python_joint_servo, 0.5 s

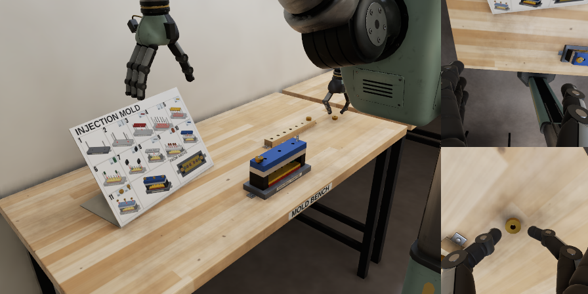R joints 82 51 -126 46 -52 25 -135, 540 -602 42, 1 1 -100, -65 -76 -1, 35, tips 0 -27 144, 23 102 129, 0 26 147, -23 103 129. L joints -16 136 23 119 -65 37 -126, 439 348 413, 0 0 -100, 0 -100 0, 126, tips 0 76 145, 23 -74 147, 0 -74 147, -23 -74 147. Torso joints 877. Base. Camera -247 810 655, 66 -60 -45, -69 -73 -4
right.servo_j([1.425, 0.896, -2.206, 0.795, -0.914, 0.434, -2.359])
right.gripper.move(0.035)
right.move_thumb(0.000, -0.027, 0.144)
right.move_index(0.023, 0.102, 0.129)
right.move_middle(0.000, 0.026, 0.147)
right.move_ring(-0.023, 0.103, 0.129)
left.servo_j([-0.272, 2.373, 0.393, 2.082, -1.139, 0.653, -2.206])
left.gripper.move(0.126)
left.move_thumb(0.000, 0.076, 0.145)
left.move_index(0.023, -0.074, 0.147)
left.move_middle(0.000, -0.074, 0.147)
left.move_ring(-0.023, -0.074, 0.147)
torso.move(0.877)
base.move(0.000, 0.000, 0.000)

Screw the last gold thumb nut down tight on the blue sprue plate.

right.servo_j([1.400, 0.867, -2.202, 0.749, -0.923, 0.450, -2.322])
right.move_middle(0.000, 0.026, 0.146)
right.move_ring(-0.023, 0.102, 0.129)
